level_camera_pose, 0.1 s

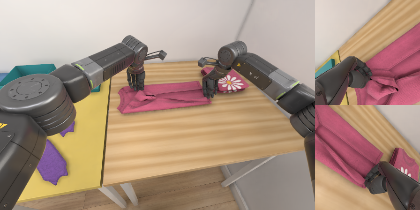R 251 443 472, 8 91 -41, -16 42 89, 0, tips 13 46 121, 17 58 125, 4 55 125, -12 50 122, -28 52 109. L -65 430 500, 4 97 -25, 16 -26 -95, 0, tips 14 -49 121, 23 -54 125, 4 -54 124, -12 -50 122, -28 -52 109. Base. Camera 476, 2 73 68, 100 -3 0
R563611368508591459484542589000t500500500i500500500m500500500r500500500l500500500 L484607375504597475516474405000t500500500i500500500m500500500r500500500l500500500 B500500500

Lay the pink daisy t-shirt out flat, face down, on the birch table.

R563611368508591458484542589000t506524487i502479491m501491496 L483608375504597475516474405000t505477487i497516493m501508496r500499500
